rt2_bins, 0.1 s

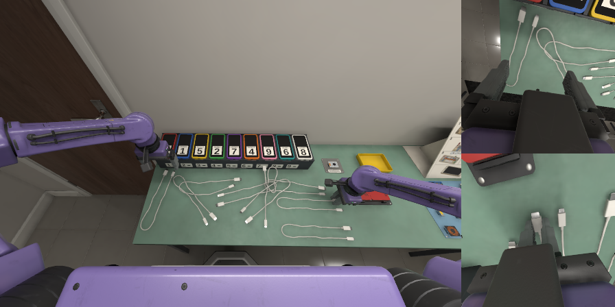R 384 -454 813, 0 0 -100, -100 5 0, 15. L 461 258 978, 0 0 -100, 0 -100 0, 94. Base. Head 0 55. Camera 122 0 1542, 57 0 -82, 0 -100 0

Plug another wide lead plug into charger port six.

0 128 128 135 128 128 128 255 128 128 128 128 128 128 0 128 128 128 128 128
